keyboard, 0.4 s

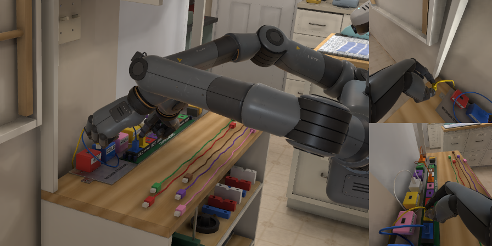R -59 545 1391, -59 77 25, 59 20 78, 0, tips 16 38 124, 24 53 125, 6 44 72, -13 40 65. L -147 462 1140, -23 77 60, 78 -22 59, 0, tips 14 -36 123, 25 -60 125, 6 -45 63, -14 -43 57. Base. Camera 607, 3 34 94, 100 -8 0

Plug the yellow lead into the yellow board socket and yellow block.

R> a1 z10 thumb -1 -15 1 index 1 17 1 middle 0 0 3 ring 0 0 2 L> x1
